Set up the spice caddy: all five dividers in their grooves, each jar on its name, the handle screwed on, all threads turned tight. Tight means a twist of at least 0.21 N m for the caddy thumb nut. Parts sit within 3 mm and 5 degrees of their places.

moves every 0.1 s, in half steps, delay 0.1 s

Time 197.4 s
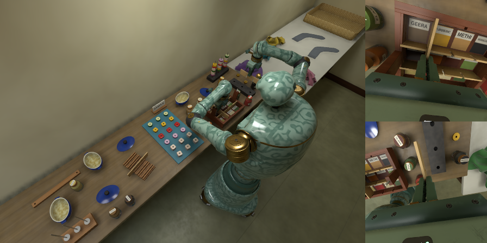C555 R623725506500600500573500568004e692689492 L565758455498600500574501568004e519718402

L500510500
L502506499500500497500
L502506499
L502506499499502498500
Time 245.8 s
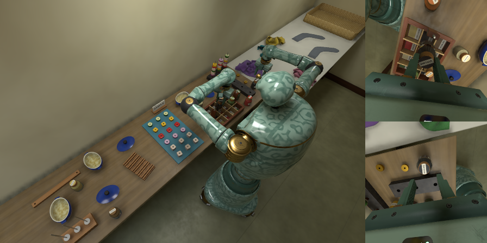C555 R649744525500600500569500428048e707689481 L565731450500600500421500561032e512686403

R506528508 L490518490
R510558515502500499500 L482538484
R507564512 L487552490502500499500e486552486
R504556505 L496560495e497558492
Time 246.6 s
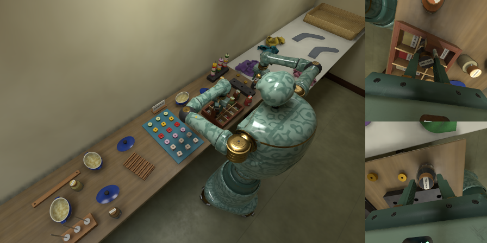C555 R651758527501600500569500428048e706690482 L562752448500600500420500561032e510703399

L502524499
hold
hold
hold
L499498498500500500516
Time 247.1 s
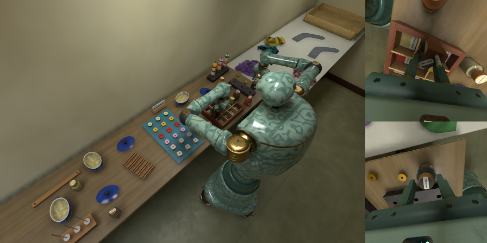C555 R651758527501600500569500428048e706690482 L562755448500600500420500561032e510706399

hold
L502498499
hold
L500482500
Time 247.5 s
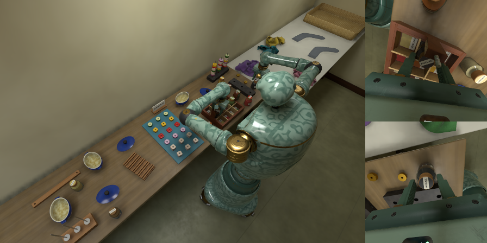C555 R651758527501600500569500428048e706690482 L562755448500600500420500561048e510705399

L499452498
L498424497
L495408491e490430500
L485418471e480438485
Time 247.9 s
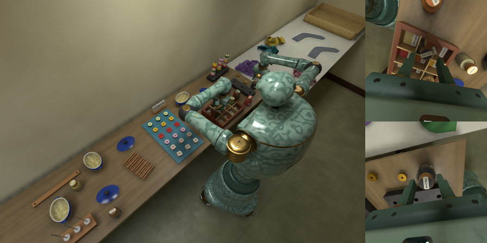C555 R651758527500600500569500428048e706690482 L562740447500600501420500561048e508693399

L471448441e459458458
L462482420e448484441
L459518413e448512431
L465538423e456530435
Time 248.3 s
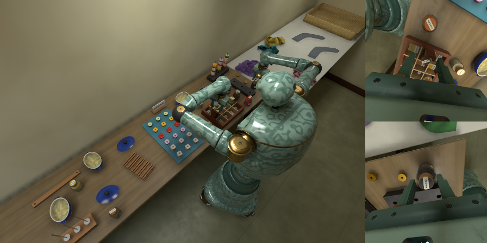C555 R651758527500600500569500428048e706690482 L554735432500600501421499561048e498689387

L474544439e467538445
L483536460
R500498500
L499504496
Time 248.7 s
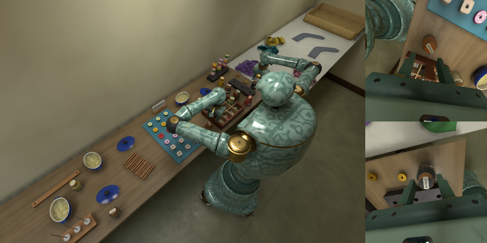C555 R651758527501600500569500428048e706690482 L550742423500600501420500561048e494695380

hold
hold
L490530500499500498500
L481560502
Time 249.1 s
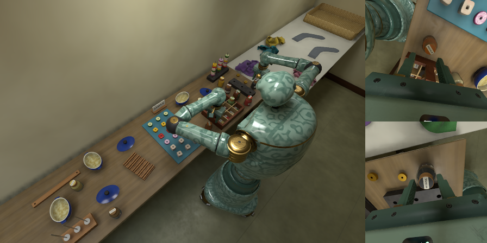C555 R651758527500600500569500428048e706690482 L550743423500600500421500561048e494695379

L486568501
L494558499
L502534499
L502510499
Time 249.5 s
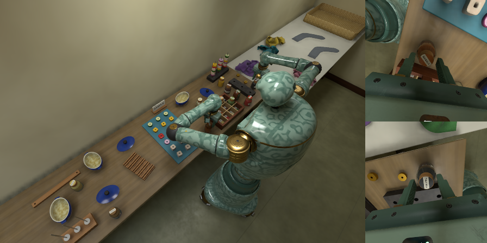C555 R651758527501600500569500428048e706690482 L547757424501600500420501561048e494707375

hold
hold
L500500500500500500460
L500500500500500500460
L500498500500500500466
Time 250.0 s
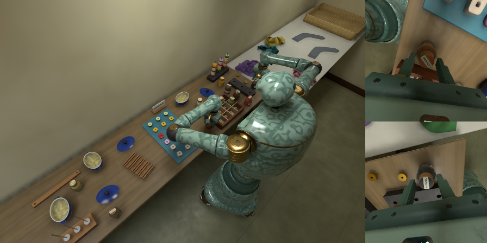C555 R651758527501600500569500428048e706690482 L547757424501600500420501561032e494707375

hold
L500482497e498492501
L499450498e495466507
L498420501e493436511
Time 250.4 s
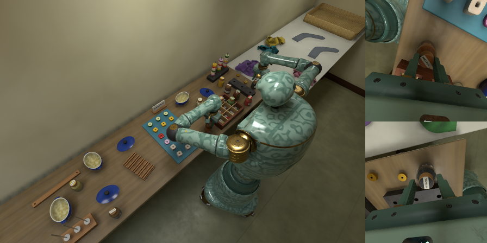C555 R651758527501600500569500428048e706690482 L547756424501600500420501561032e494707376

L498402501e497418512
L501396502e497412510
L505396506498500501500e507410515
L513402520e517416525
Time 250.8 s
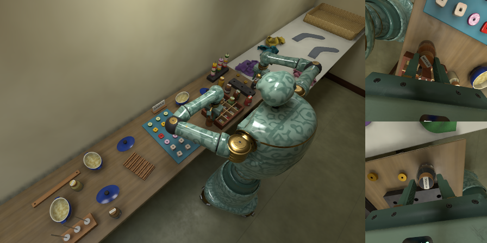C555 R651758527501600500569500428048e706690482 L547736424501600500421501561032e492690377

L525412539e531424539
L539432556e543442555
L552458571e553466567
L559484581503498500500e561488574
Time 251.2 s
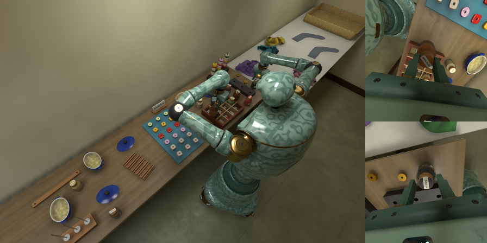C555 R651758527501600500569500428048e706690482 L553716432501600499421501561032e499674386

L563504583e567504575
L559526578503500500500e565524569
L554548572e561540561
L542560556503500500500e545550544
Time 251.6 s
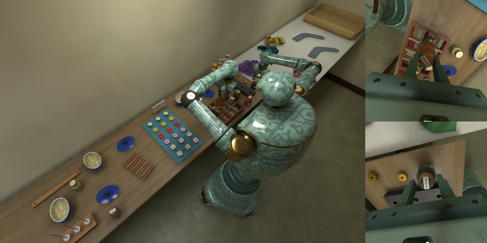C555 R651758527501600500569500428048e706690482 L566716449500600499420501560032e513674402

L526562533e525554526
L512548516
L504522505
L502506499
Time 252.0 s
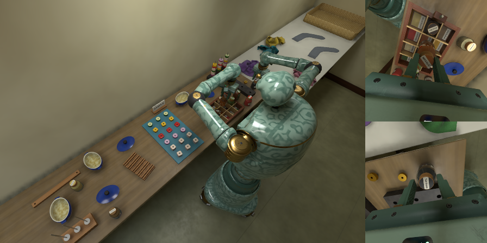C555 R651758527501600500569500428048e706690482 L572729458500600500420500560032e521684409

hold
hold
L500520497
L502544496
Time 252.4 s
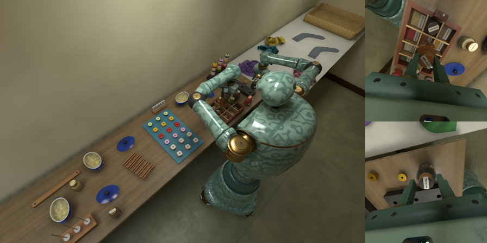C555 R651758527500600500569500428048e706690482 L572730458500600500420500560032e521686409

L502558496
L500562497
L500560497
L502556499502502499500e501550494
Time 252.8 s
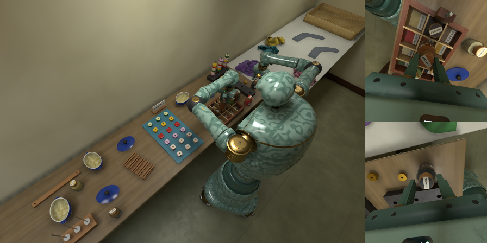C555 R651758527501600500569500428048e706690482 L572743458500600500420500560032e520695409

L502550499e503548495
L502540499
L502522499
L502506499
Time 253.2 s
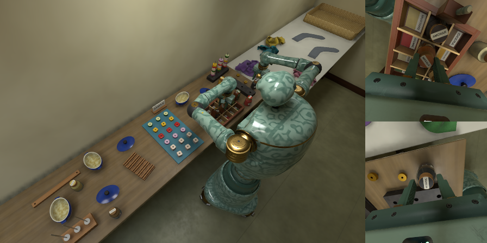C555 R651758527501600500569500428048e706690482 L572753458500600500421500561032e521702408

hold
hold
L500500497500500500516
hold
hold
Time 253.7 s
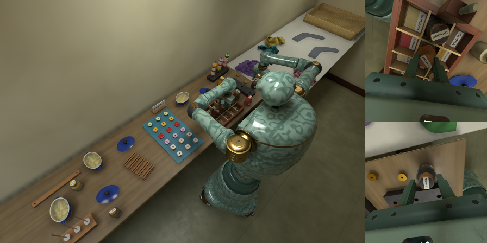C555 R651758527501600500569500428048e706690482 L573754458500600500421500561048e521703408

hold
L497480502500498500500
L492448503500496500500
L476440511500488500500
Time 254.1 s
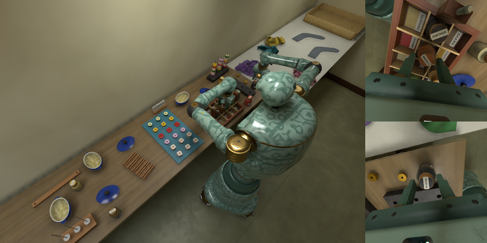C555 R651758527501600500569500428048e706690482 L572751458500600500420500560048e521702408

L453456524498474501500
L436476535498464501500
L431490539500462500500
L431496539500462500500e491500495
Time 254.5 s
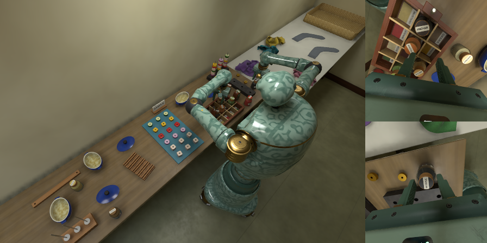C555 R651758527501600500569500428048e706690482 L561743464500600500409500542048e518693407

L433498538501462502500
L433500538501464502500
L431498539501464502500
L436498535501466502500
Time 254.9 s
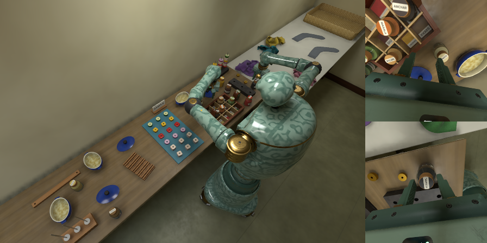C555 R651758527500600500569500428048e706690482 L546742473500600500401500515048e517692407

L447498529501470502500
L462498520501480502500
L483498508501490502500
hold
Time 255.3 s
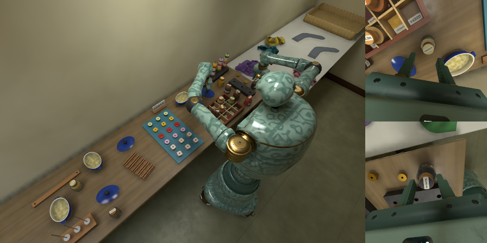C555 R651758527501600500569500428048e706690482 L536742478500600500400500495048e519691408

hold
L499530493
L497558487502502499500
L497564487
